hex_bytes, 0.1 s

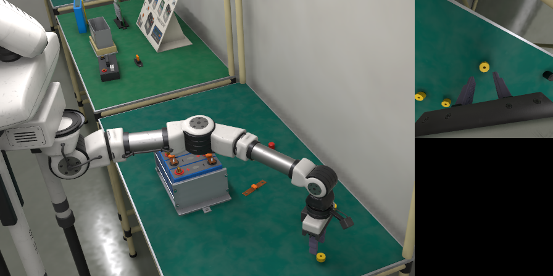R 208 1107 1059, -1 100 1, -53 0 -85, 40. Base. Camera 1160, -5 57 82, 100 8 0

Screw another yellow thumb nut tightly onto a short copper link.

81F8138307FB8097B5A34800800800
